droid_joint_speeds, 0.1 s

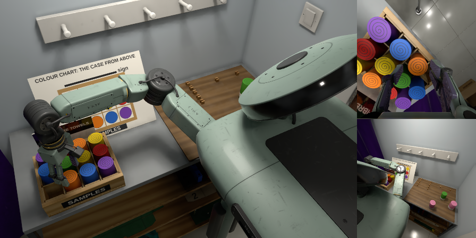R joints -16 110 -80 86 -69 101 -120, 470 473 927, -2 -1 -100, -72 70 1, 64. Torso joints 545. Base. Camera -128 406 1709, 60 -32 -73, -45 -89 2

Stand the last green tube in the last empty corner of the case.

[0.57, 0.14, 0.26, 0.48, 0.25, 0.03, 0.33, 0.47, 0.002, 0.000, 0.000, 0.00]
